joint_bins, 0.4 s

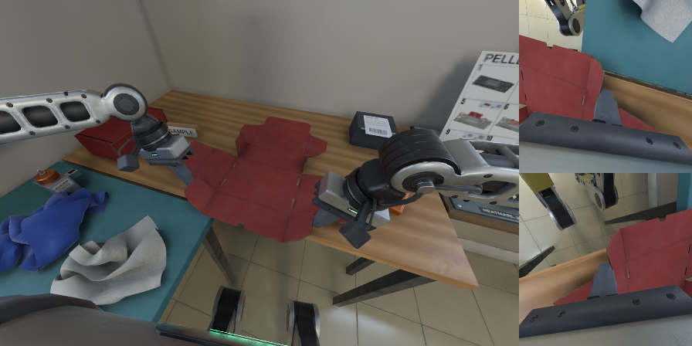R joints 82 49 -89 136 -99 72 -82, 307 -85 46, 6 30 -95, 18 93 31, 0. L joints 91 70 -97 117 103 -74 33, 370 234 46, -6 -31 -95, 18 93 -31, 0. Torso joints 270. Base. Head 9 48. Camera 118 12 391, 66 10 -74, 16 -99 0

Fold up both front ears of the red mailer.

125 107 135 119 121 115 141 0 125 118 135 136 141 141 142 0 129 128 128 128 128 128
